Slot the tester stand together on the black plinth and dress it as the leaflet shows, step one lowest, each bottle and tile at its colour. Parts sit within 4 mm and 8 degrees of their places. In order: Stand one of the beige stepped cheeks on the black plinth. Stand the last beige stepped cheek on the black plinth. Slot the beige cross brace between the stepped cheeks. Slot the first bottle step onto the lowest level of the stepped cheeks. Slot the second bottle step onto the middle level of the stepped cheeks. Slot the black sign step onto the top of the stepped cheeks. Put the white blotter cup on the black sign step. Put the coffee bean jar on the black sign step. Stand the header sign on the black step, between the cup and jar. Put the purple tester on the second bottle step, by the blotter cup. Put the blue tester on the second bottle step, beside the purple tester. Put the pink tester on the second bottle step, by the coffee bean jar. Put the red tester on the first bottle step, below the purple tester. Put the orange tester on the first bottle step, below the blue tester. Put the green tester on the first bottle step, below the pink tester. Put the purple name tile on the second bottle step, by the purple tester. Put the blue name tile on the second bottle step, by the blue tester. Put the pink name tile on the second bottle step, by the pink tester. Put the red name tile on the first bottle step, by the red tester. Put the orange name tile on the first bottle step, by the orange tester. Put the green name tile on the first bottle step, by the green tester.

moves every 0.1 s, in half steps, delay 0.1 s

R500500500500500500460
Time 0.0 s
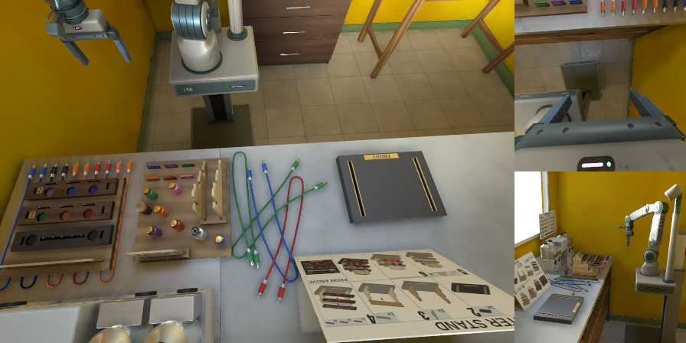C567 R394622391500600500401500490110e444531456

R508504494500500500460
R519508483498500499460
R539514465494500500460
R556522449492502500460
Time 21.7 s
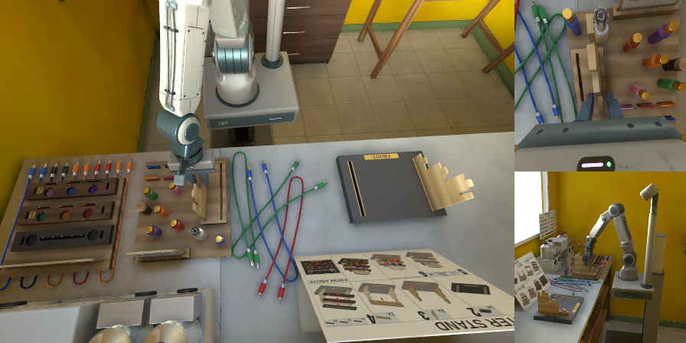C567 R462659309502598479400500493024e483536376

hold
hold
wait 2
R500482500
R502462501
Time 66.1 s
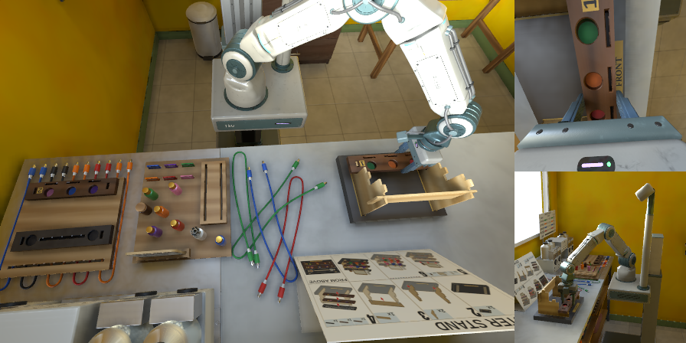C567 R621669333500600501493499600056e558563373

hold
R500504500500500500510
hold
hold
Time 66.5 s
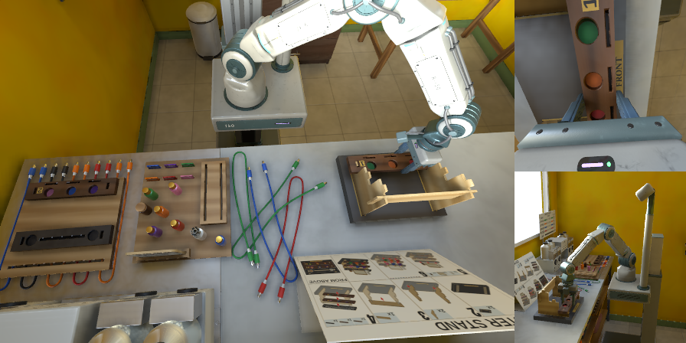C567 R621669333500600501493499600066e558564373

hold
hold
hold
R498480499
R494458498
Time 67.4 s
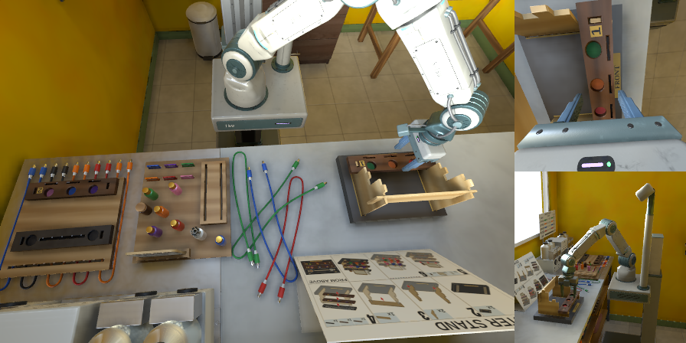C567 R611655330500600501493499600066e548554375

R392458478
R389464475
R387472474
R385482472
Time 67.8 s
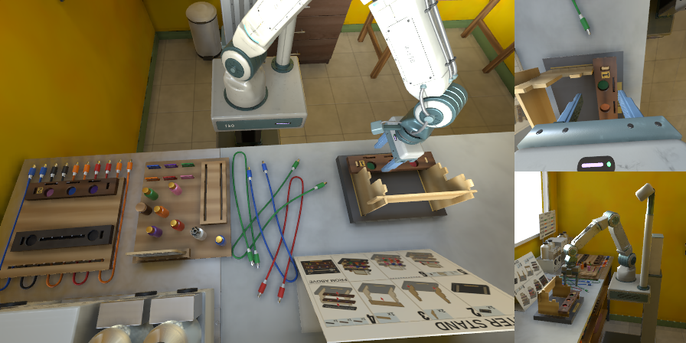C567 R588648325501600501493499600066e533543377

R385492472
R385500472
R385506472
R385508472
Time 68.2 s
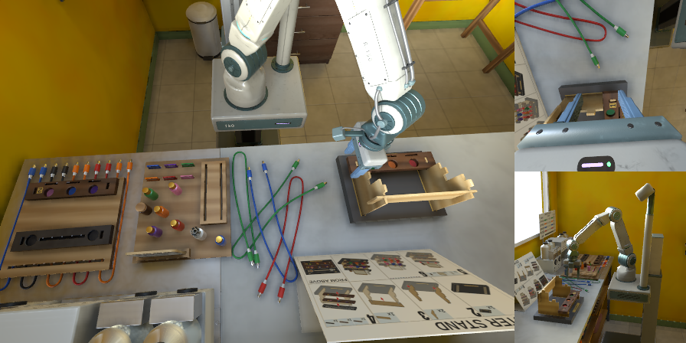C567 R564647320500600501493499600066e521538378

R384508469
R384508469
R386508470
R385508472
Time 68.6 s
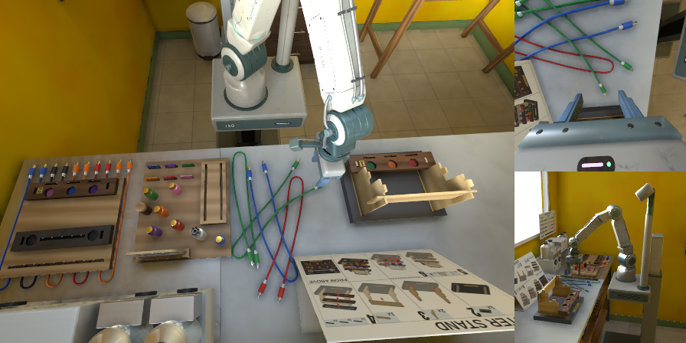C567 R540649313501600501493499600066e513536377

R385508472
R383510471499500502500
R385510472
R384510476
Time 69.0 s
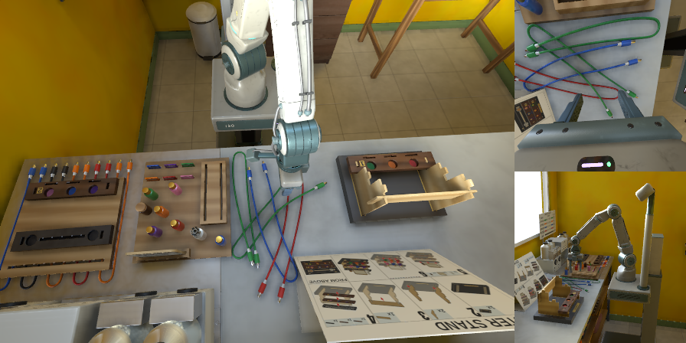C567 R516651307500600501493499600066e507536374

R383510481
R381510487
R381510494
R382510500
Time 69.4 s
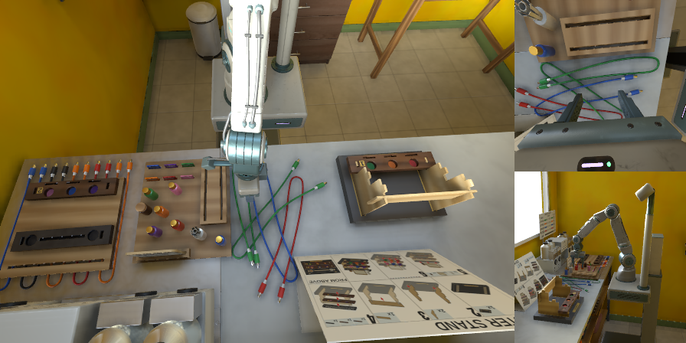C567 R492653305500600500493500600066e501537370

R382512504
R382512506
R381512508
R381510508
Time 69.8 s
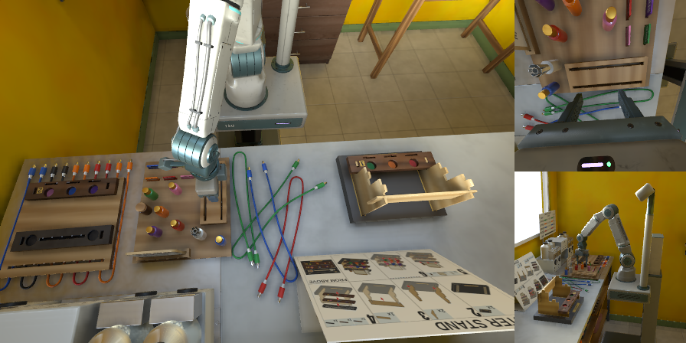C567 R467656306501600500493500600066e494538366

R383512509
R382512506
R381512508
R381510508
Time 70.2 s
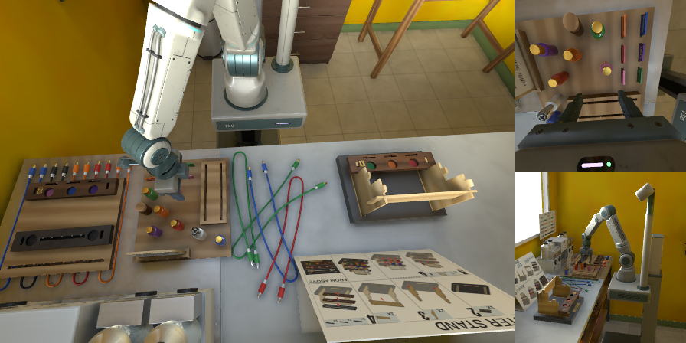C567 R442658307501600500493500600066e484542359

R383512509
R381512508
R381512508
R381512508
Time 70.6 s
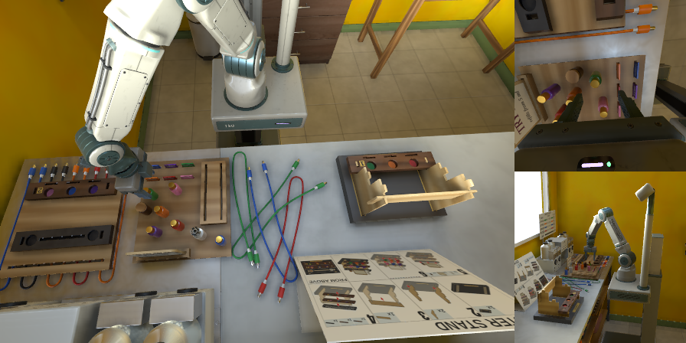C567 R418661309501600500493500600066e472548352

R384512507
R384512507
R383512509
R381512508
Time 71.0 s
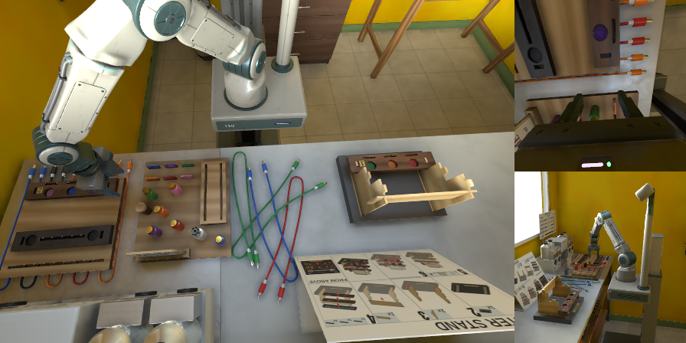C567 R393663311501600500493500600066e457557348

R382510506
R384512507
R394516508
R411520506
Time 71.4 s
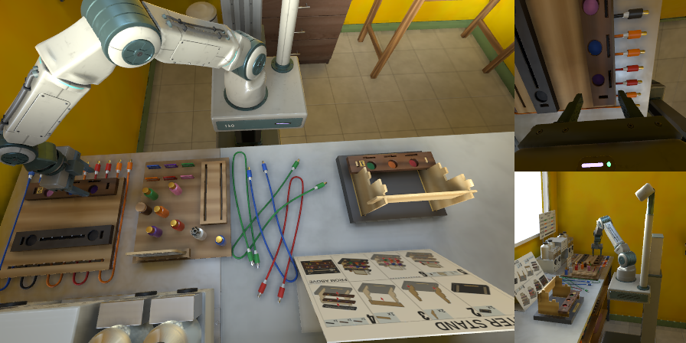C567 R369666312501600500493500600066e441569346

R443526503
R475530501
R494522500
hold
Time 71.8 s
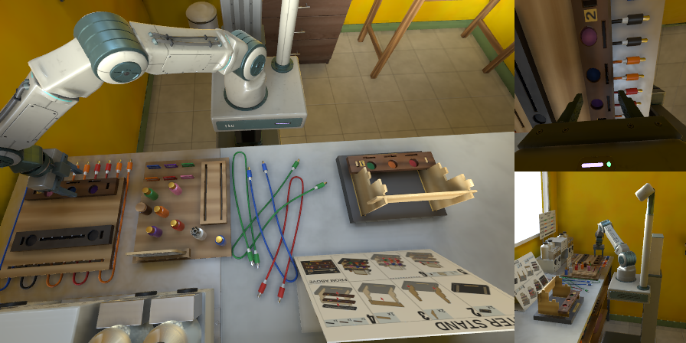C567 R362671313501600500493500600066e435576345

hold
hold
hold
R501518496
R500536494501500502500
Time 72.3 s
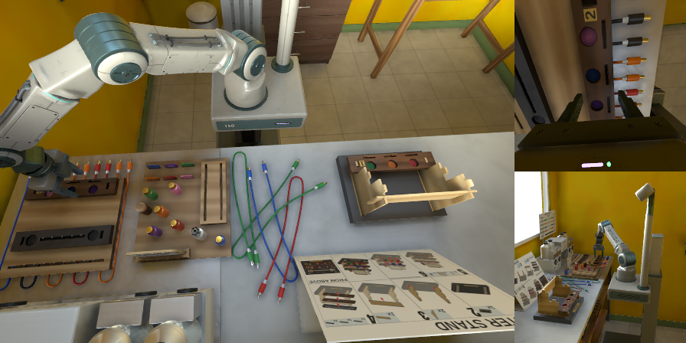C567 R362672313501600500493501600066e434577345

R499544496
R500536500
R501522502
hold
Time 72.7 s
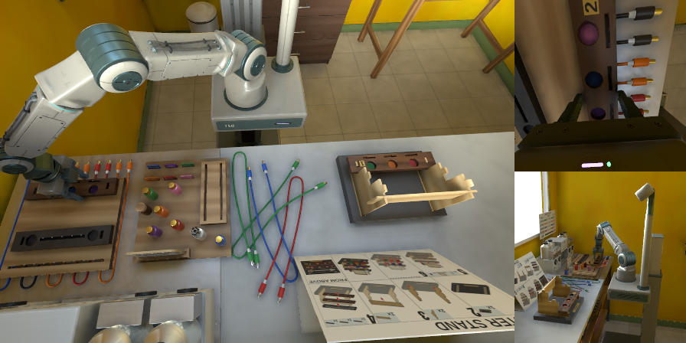C567 R362680312500600500493500600066e433580343

hold
R500498500500500500460
R500500500500500500460
R500500500500500500460
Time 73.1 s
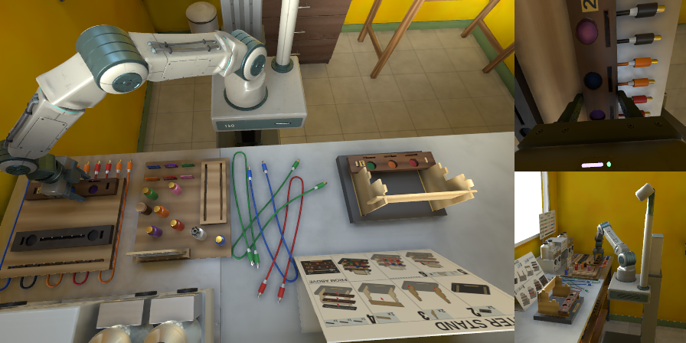C567 R362680312500600500493500600055e433580343

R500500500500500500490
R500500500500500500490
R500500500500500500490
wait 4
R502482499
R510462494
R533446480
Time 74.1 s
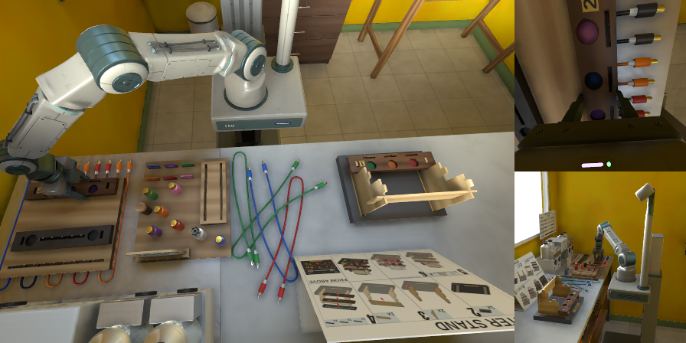C567 R362678312500600500493500600056e435578344

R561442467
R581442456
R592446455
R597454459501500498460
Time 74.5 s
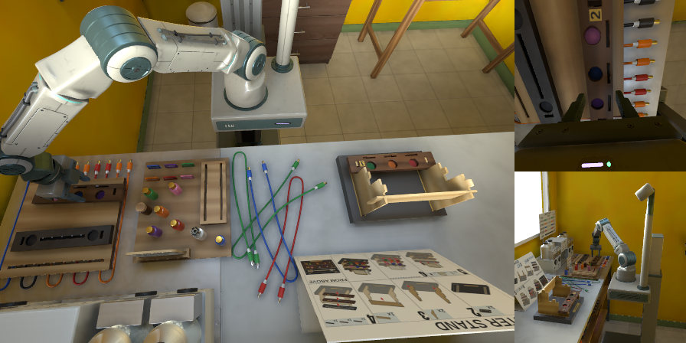C567 R375666305499600500493500600045e447568343

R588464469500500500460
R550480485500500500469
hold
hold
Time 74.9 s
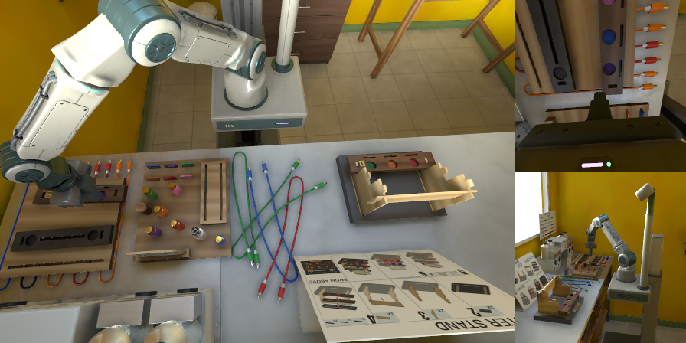C567 R389660299499600500493500600000e455562343

R486504506500500500540
R471508513500502500540
R444518522500504500540
R428524527501504498535
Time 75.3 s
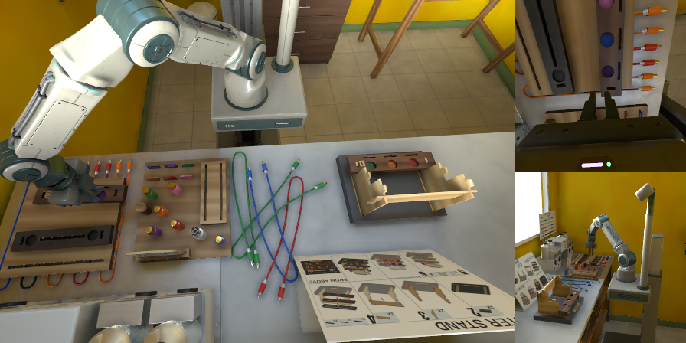C567 R385661301499600500494500600040e451564343

R427530531501504498500
R436532528500504500500
R462534516
R484532506
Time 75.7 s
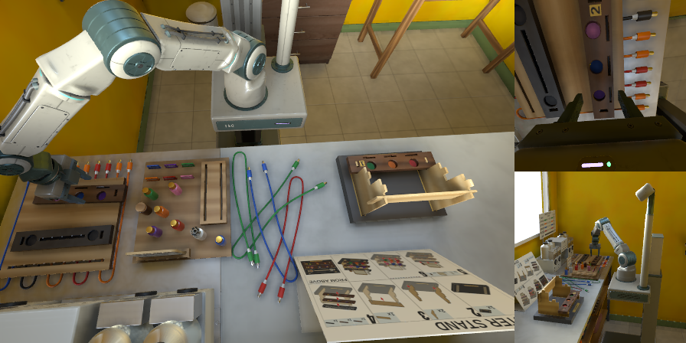C567 R370668307500600501497499600065e441572343

R496520501
hold
hold
hold
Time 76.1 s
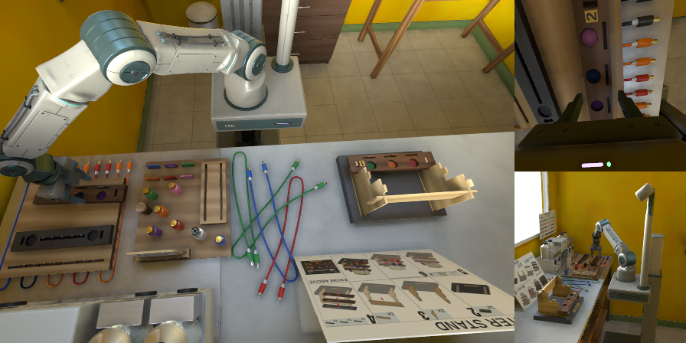C567 R369671308500600500497500600065e440573343

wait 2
R502510499
R503522497498500499500
R501532496
R501534498
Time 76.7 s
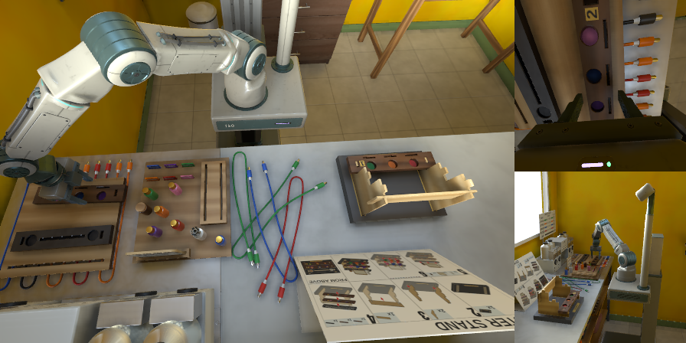C567 R370674307500600500497500600065e440575342

R500530500
R500524500
R499514502
R500504500
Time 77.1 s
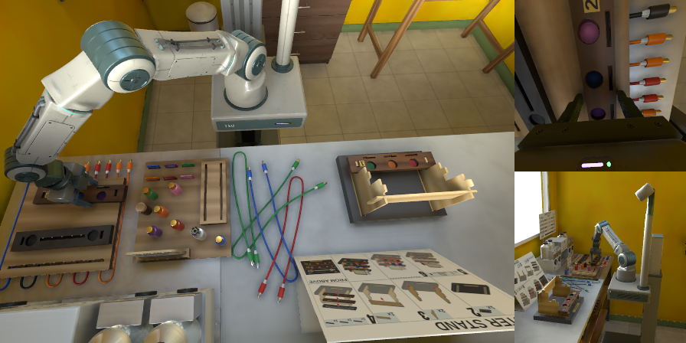C567 R370680307500600500497500600065e438577341

hold
R500498500500500500460
R500500500500500500460
R500500500500500500460
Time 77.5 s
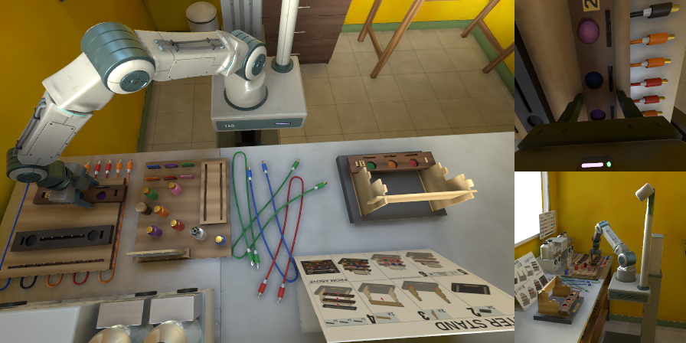C567 R370680307500600500497500600055e438577341

R500500500500500500490
R500500500500500500490
R500500500500500500490
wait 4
R502482499
R508462494
R525444476
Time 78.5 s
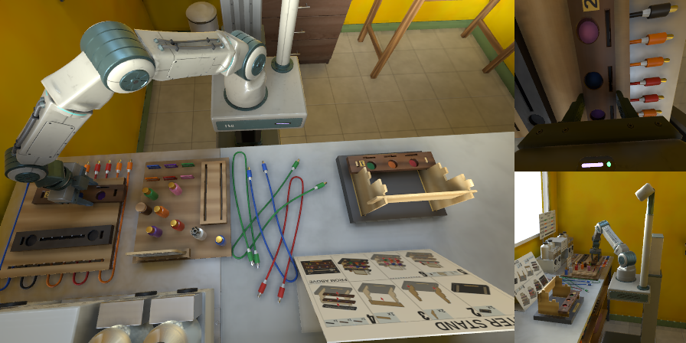C567 R370677306500600500497500600056e439576342

R545440459
R563440445
R578444445
R593452458
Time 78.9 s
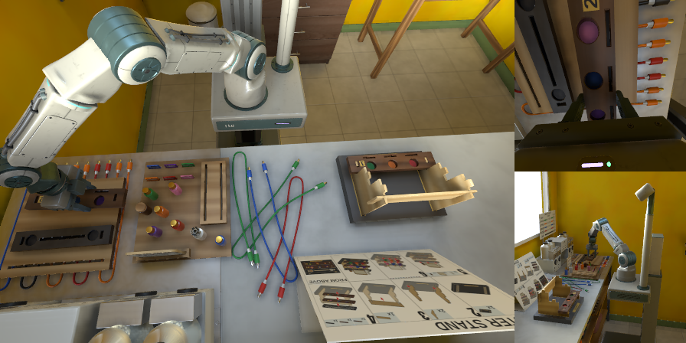C567 R382665296500600500497500600056e450568340

R604462477
R611472498
R613480511
R614484516
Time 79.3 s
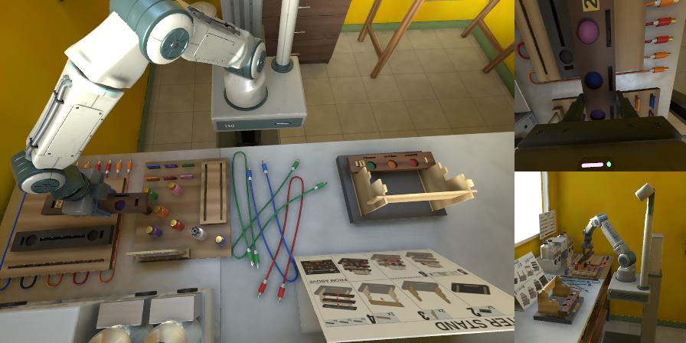C567 R405659295500600500497500600056e465557343

R614486517
R614486517
R614486517
R614484517501498498500
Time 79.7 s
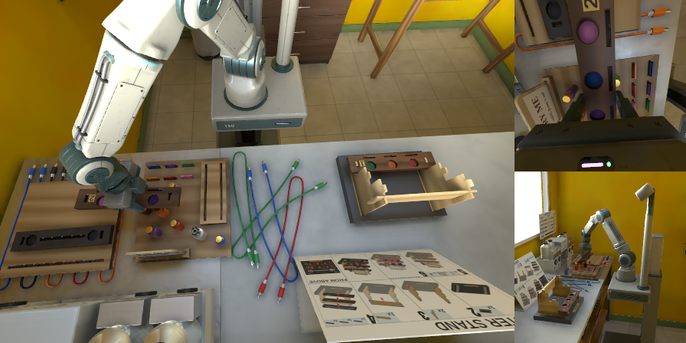C567 R429656298500600500497500600056e479547351

R614484517
R614486517
R614486517
R614486516
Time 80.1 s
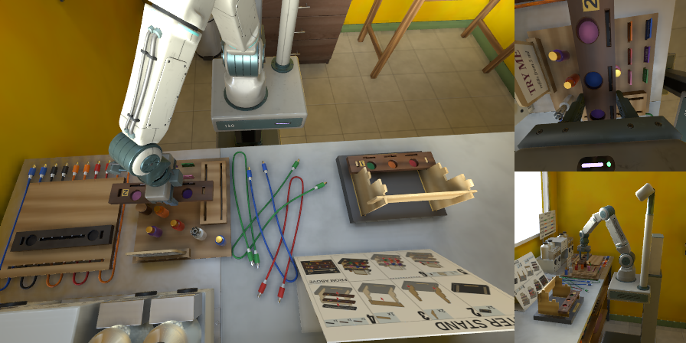C567 R453653302500600500496500600056e489540361

R614484517
R614486517
R614486517500498500500
R612486515
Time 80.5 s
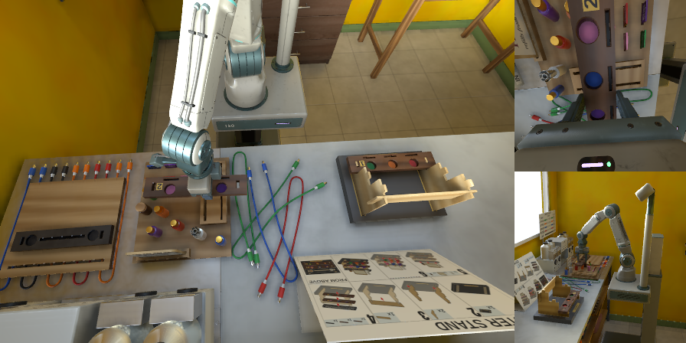C567 R476650305500600500495500600056e496536371

R614484516
R614484517
R614484517
R614486517
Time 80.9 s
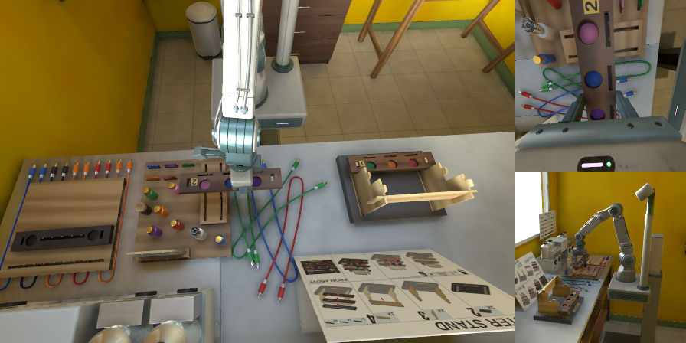C567 R500647309500600500495500600056e500534378

R614486517
R614486517
R614486516
R614486516
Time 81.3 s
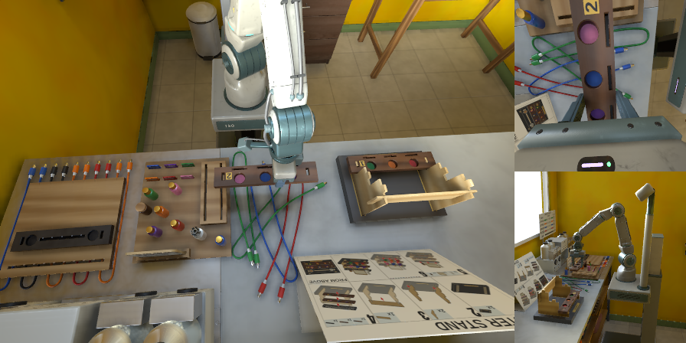C567 R524644312499600500495500600056e504534381

R614484517
R614484517
R614486517501498498500
R614486516
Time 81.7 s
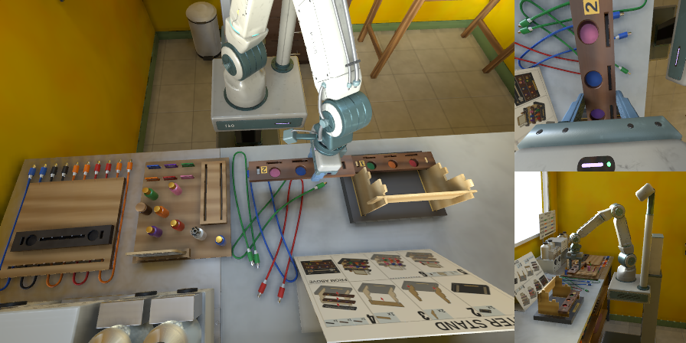C567 R548641316500600500495500600056e511535380

R612486517
R614488516
R615494514
R616498510500498500500
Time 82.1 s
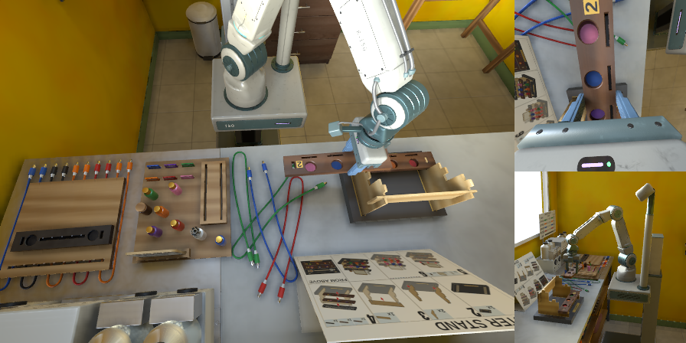C567 R571639319500600501494499600056e521538377

R614502509
R614508507
R615512503
R615514503
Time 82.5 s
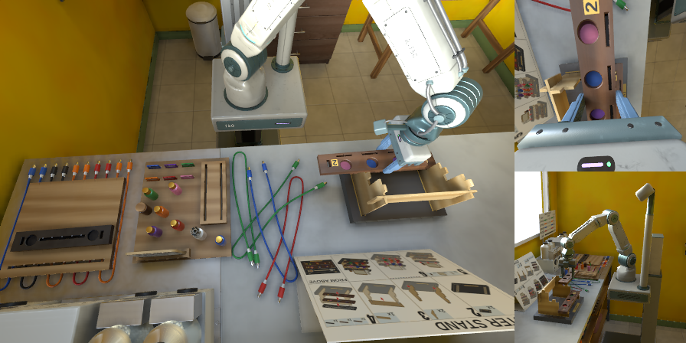C567 R595640320499600501494499600056e535546373

R612514502
R601514502
R585512501
R561516498
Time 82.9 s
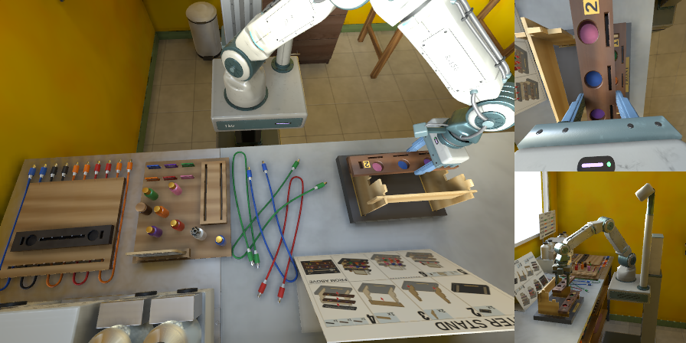C567 R617643321499600501494499600056e549557369

R537520494
R517524490
R507522490
R502514494
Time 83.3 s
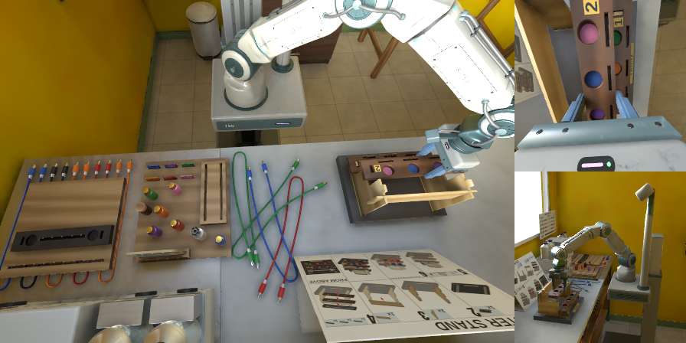C567 R622648319500600501494499600056e553562366

hold
hold
hold
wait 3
R499500498499498504500
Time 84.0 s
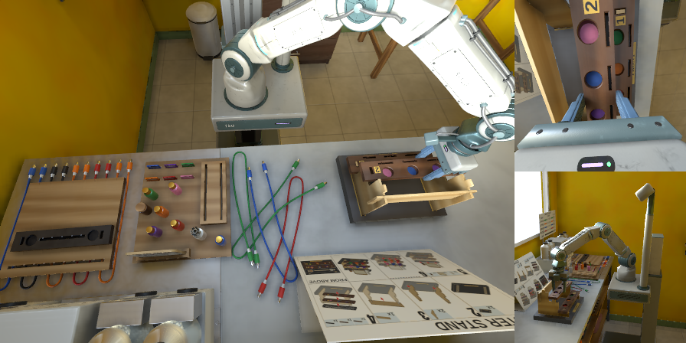C567 R622649319499600501494499600056e554562366

R500502494498498506500
R502504494498500506500
R501506496498500506500
R499512498
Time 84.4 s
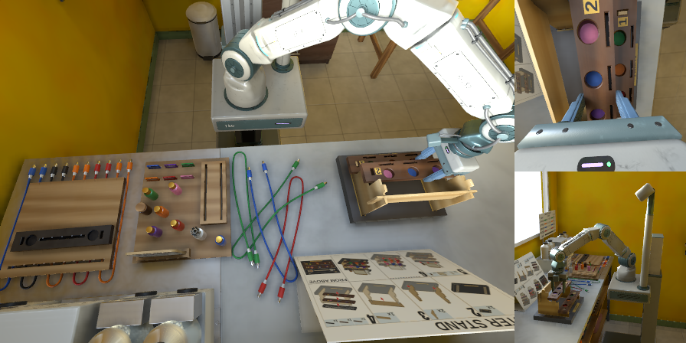C567 R622650318495600500493500600056e556565366

R500518500
R498520499
R500520500
R500514500
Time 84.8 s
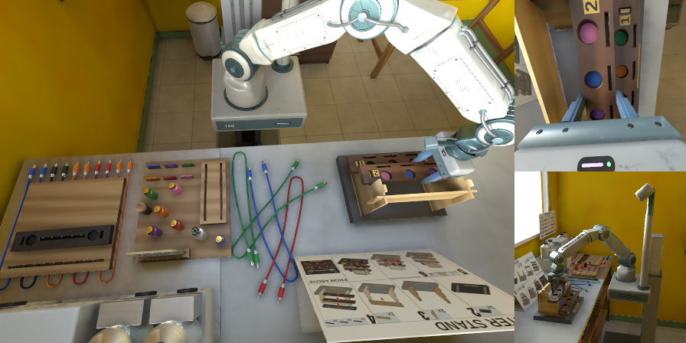C567 R622654318495600500493500600056e557566365

hold
hold
hold
R500504500500500500510
hold
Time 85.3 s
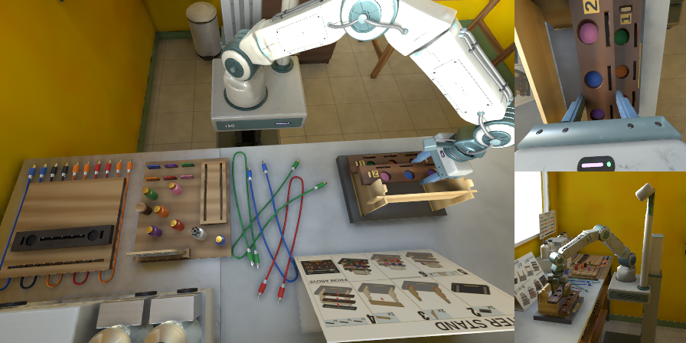C567 R622654318495600500493500600060e557566365

hold
hold
hold
hold
R500482500
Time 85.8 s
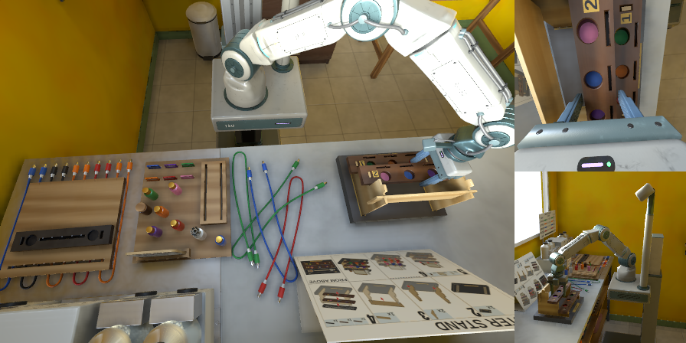C567 R622655318495600500493500600066e557566365

R496462501
R478442498
R454434493
R424438489
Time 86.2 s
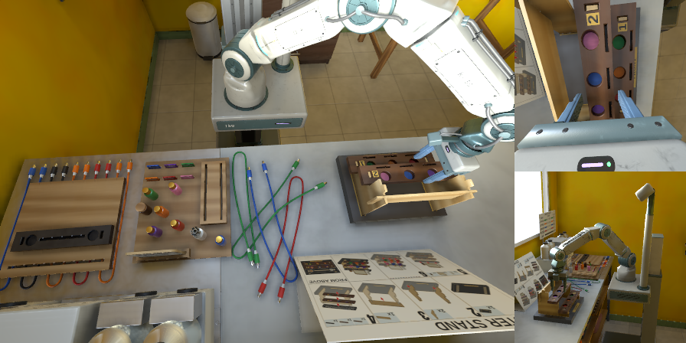C567 R618645317495600500493500600066e552561367

R406448488
R394458487
R392466486
R388478483
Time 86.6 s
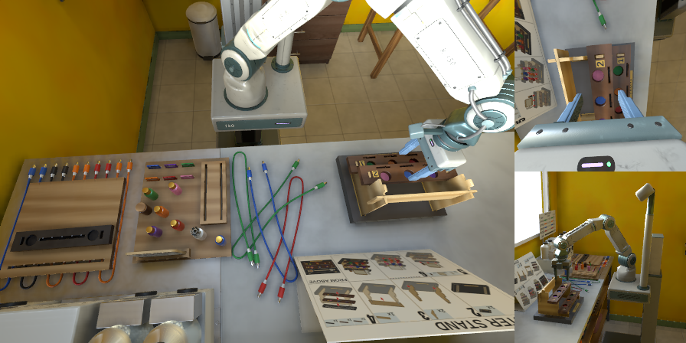C567 R597635315495600500493500600066e538548371

R389488481
R387500481
R387508481
R387510481
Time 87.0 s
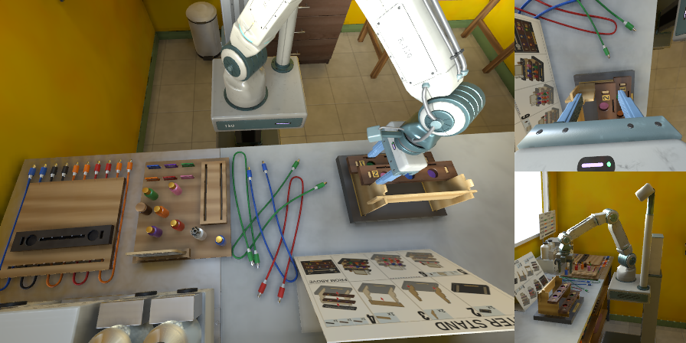C567 R574635311495600500493500600066e525541373

R387510481
R387512481
R388512479
R389512479
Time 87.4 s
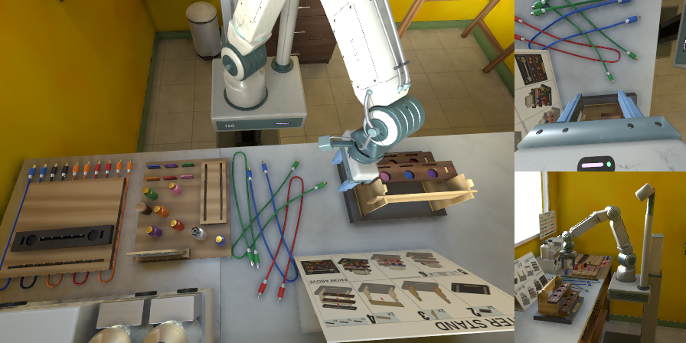C567 R550637307495600500493500600066e515538375

R389510481
R387510481
R387512481
R387512481
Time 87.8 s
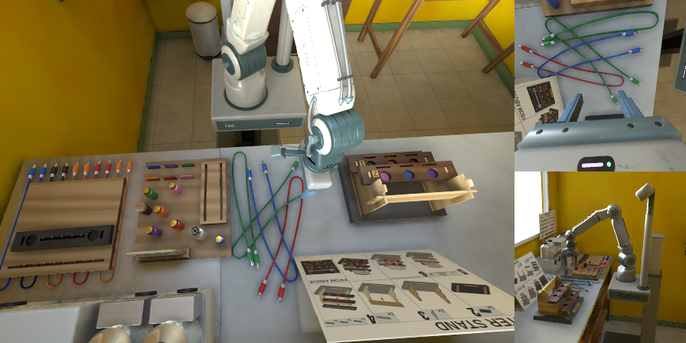C567 R527640302495600500493500600066e508536375

R389512481
R389512479
R389512479
R387514481
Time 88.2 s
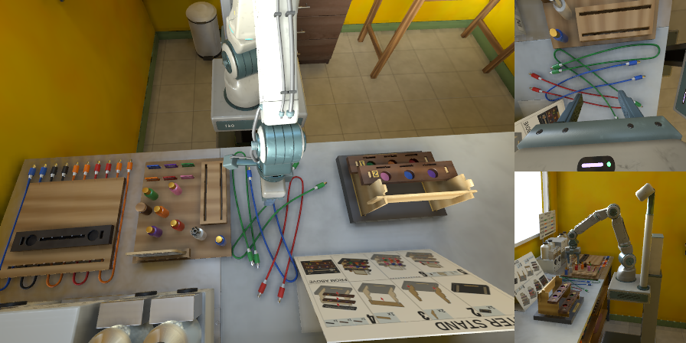C567 R504642298495600500493500600066e503536373

R387514481
R389516481
R389518479500498500500
R389520479
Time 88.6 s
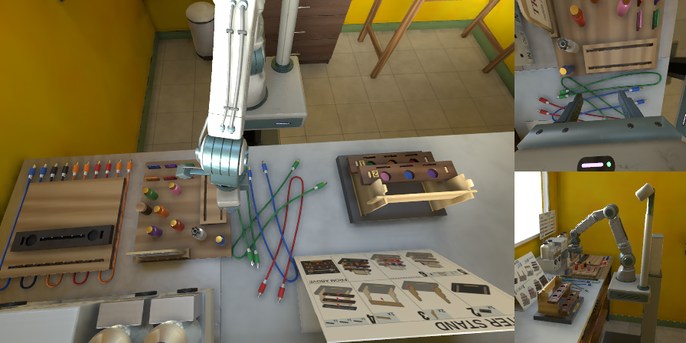C567 R481646294496600500492500600066e498538366

R389518479
R389518481
R389518481
R389520479
